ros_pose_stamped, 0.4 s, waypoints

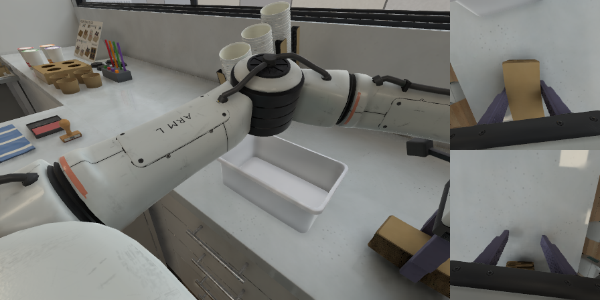R 510 -165 28, 0 0 -100, -100 2 0, 75. L 513 -42 35, 0 0 -100, 100 -2 0, 65. Base. Head 45 36. Camera 132 62 412, 57 57 -58, 71 -71 0
right_pose: {position: {x: 0.5098, y: -0.1647, z: 0.0275}, orientation: {x: 0.699, y: -0.715, z: 0.001, w: 0.000}}
right_gripper: {position: 0.0750}
left_pose: {position: {x: 0.5128, y: -0.0416, z: 0.0350}, orientation: {x: -0.714, y: -0.700, z: -0.001, w: 0.000}}
left_gripper: {position: 0.0651}
base: {forward: 0.0000, left: 0.0000, turn_left: 0.000}
head: {pan: 0.786, tilt: 0.624}

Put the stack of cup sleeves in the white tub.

right_pose: {position: {x: 0.5098, y: -0.1788, z: 0.0875}, orientation: {x: 0.699, y: -0.715, z: 0.000, w: 0.000}}
left_pose: {position: {x: 0.5128, y: -0.0133, z: 0.0950}, orientation: {x: -0.717, y: -0.697, z: -0.001, w: 0.001}}
left_gripper: {position: 0.0550}
